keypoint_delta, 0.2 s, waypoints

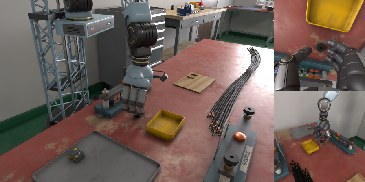R 17 430 690, -1 100 -2, -37 -2 -93, 48, tips 0 -36 175, 30 32 178, 0 35 178, -30 32 177. Camera 477, 1 47 88, 100 -3 0

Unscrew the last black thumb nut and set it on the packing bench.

R504457527503500480492500519t500500501i500501500m500498500r500501500
